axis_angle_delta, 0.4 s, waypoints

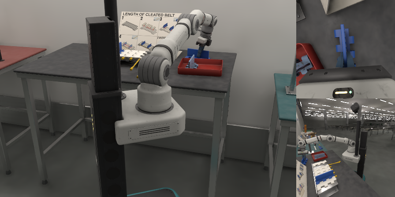R 536 592 35, -17 19 -97, 75 66 0, 8. Base. Camera -296 -1187 585, 24 88 -40, 96 -27 -2

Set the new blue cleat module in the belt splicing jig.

position: -0.2 0.0 5.2; gripper: 0.0
base: 0.0 0.0 0.0
